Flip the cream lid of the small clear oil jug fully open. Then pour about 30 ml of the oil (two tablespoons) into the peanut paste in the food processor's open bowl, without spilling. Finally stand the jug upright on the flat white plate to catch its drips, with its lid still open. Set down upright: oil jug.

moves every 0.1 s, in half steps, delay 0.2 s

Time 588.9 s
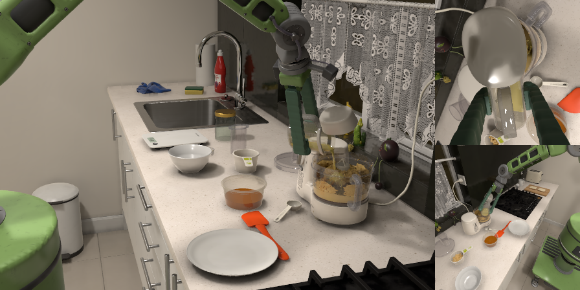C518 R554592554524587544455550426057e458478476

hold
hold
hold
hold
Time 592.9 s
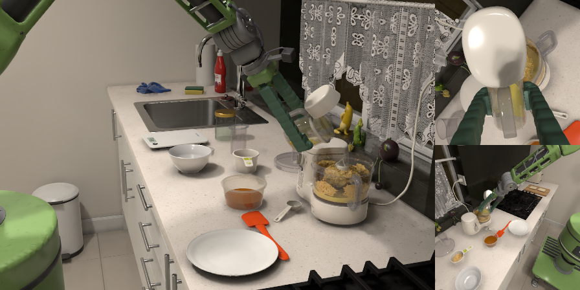C518 R553590554556579523473544414057e445471483

R486500480492500488500
R484500475490502485500
R479498473487502482500
R476498468485500479500
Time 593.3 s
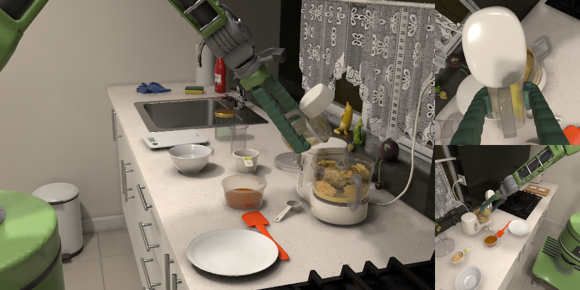C518 R551590551562576520477542412057e442469483

R472498461484500475500
R471498457481500472500
R468496456480502470500
R464500452480502470500
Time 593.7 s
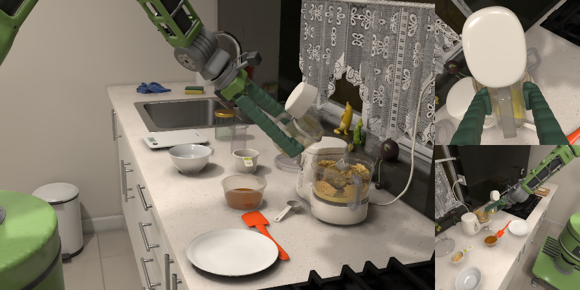C518 R545590543574566512483535408057e437466485

R462504449480500467500
R458508444480500467500
R454514440480502470500
R447522432480502470500
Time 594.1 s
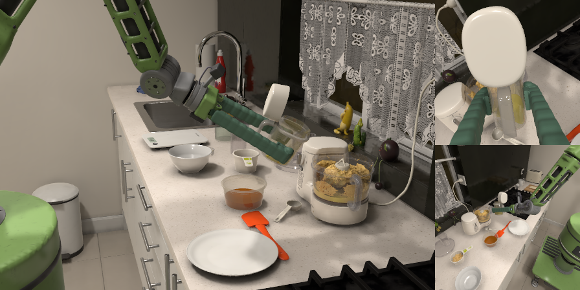C518 R537590532588548504491524403057e433467489

R443528427480502470500
R441536424481502472500
R439542426482502473500
R442550429485502476500
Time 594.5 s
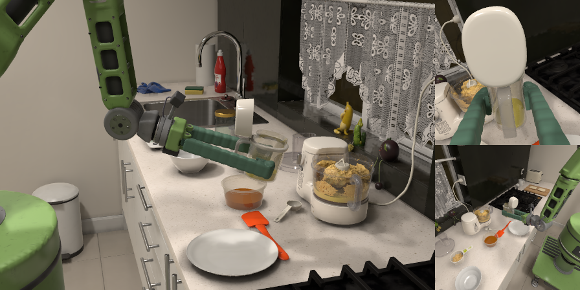C518 R525595517596528499495511401057e434476500

R447560435487502479500
R458572451490502485500
R474580470494502492500
R484572482497504497500
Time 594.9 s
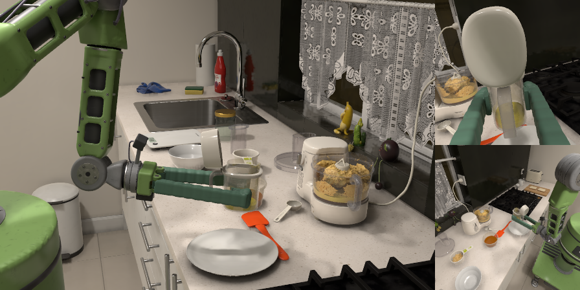C518 R512607502599511497497502400057e438499517

R489558491
R493540495500500503500
R496526495
R500514497
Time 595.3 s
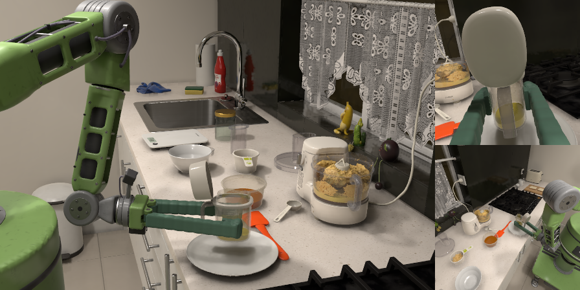C518 R509621499600508495495500400057e440521526

R500504500
hold
hold
R500506500
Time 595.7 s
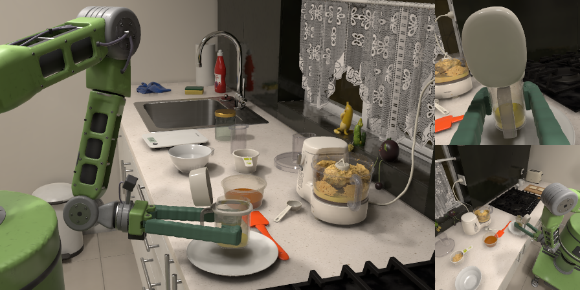C518 R509624499600509496496500400057e441524526

R500514500
R500518500
R500520500
R500522500
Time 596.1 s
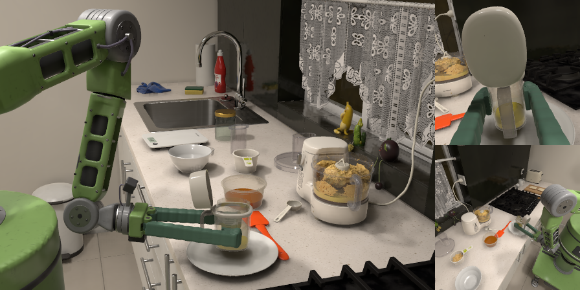C518 R509625499600509495495500400057e441525527

R500520500
R500514500
R500508500500500500531
hold
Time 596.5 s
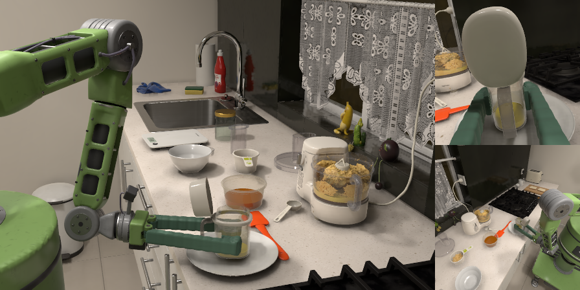C518 R509630499600508495495500400057e441530527

hold
hold
hold
hold
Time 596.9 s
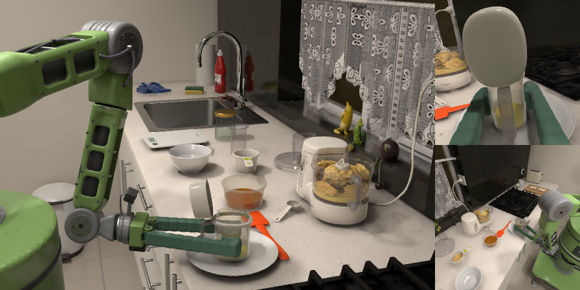C518 R509631499600508495495500400063e441532528

hold
hold
hold
hold
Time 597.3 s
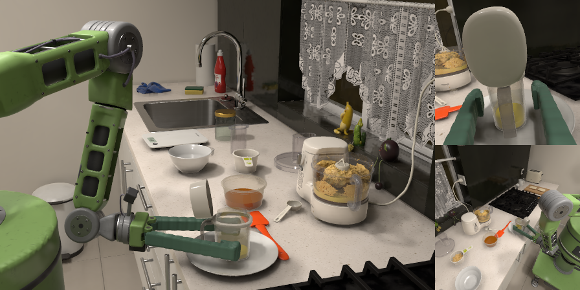C518 R509631499600508495495500400088e441532528

R489500499
R474498501
R454496502
R437496504
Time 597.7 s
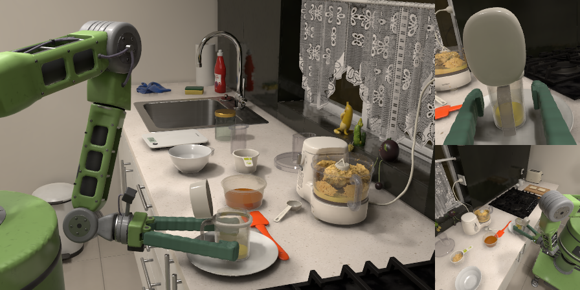C518 R507630499600508495495500400088e440532528

R427494504
R426492503501500502500
R426488503501502507500
R429482503499502511500
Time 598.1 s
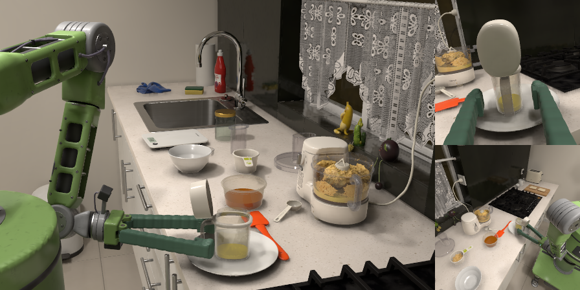C518 R493629500600509496496500400088e425532535

R443476504499502517500
R460472502500502521500
R474478501501502517500
R483486501501502510500
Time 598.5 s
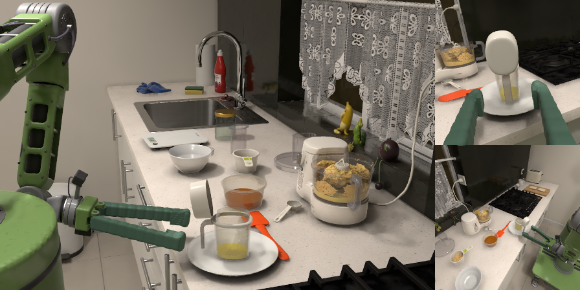C518 R479625500598519496496500400088e405523539

R493496501500502506500
R500498500
hold
hold
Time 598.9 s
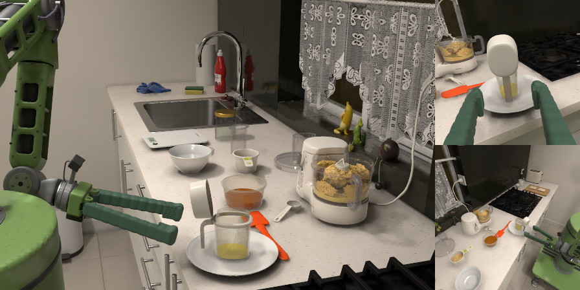C518 R476622500596526496496500400088e400510535

hold
hold
hold
hold
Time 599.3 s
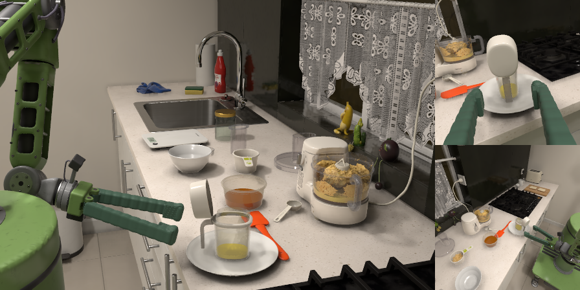C518 R476622500596526496495500400088e400510535

hold
hold
hold
hold
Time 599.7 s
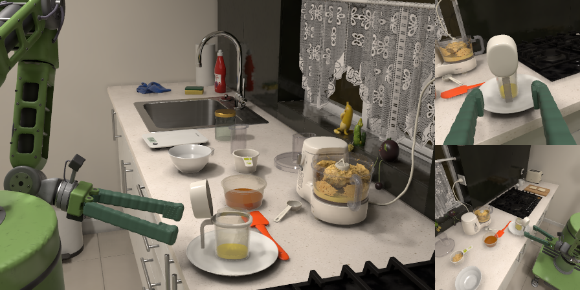C518 R476622500596526496495500400088e400510535

hold
hold
hold
hold
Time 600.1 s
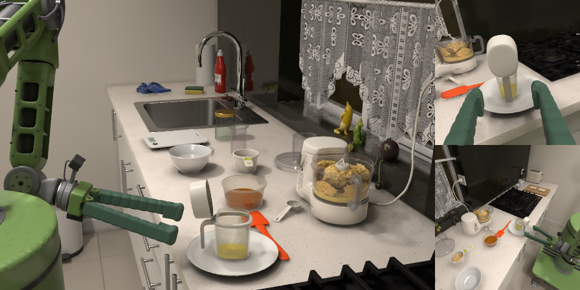C518 R476622500596526496495500400088e400510535

hold
hold
hold
hold
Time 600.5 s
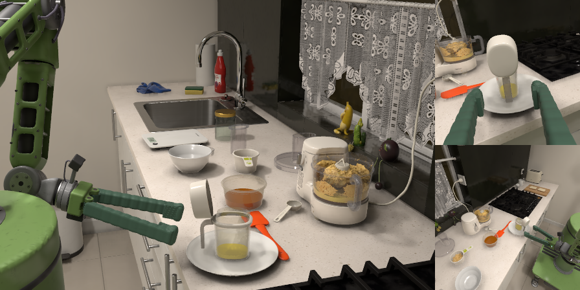C518 R476622500596526496495500400088e400510535

done
